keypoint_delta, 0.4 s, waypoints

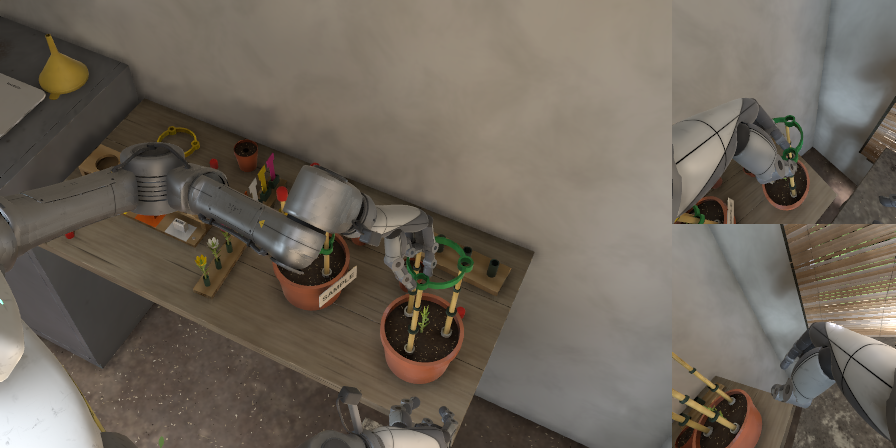R 142 1047 438, 26 61 75, 94 3 -34, 16, tips 15 28 134, 16 73 136, 7 47 80, -11 44 71. L 132 939 611, 31 88 -35, -74 0 -67, 11, tips 15 -28 134, 17 -62 135, 7 -48 68, -11 -46 61. Base. Camera 2041, 0 80 60, 100 0 0

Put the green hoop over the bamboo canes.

R499500501503500498495500502t500500500i500500500m500500500r500500500 L501503499508506518491505505t501491498i501509497m500500500r500500500 B500500500
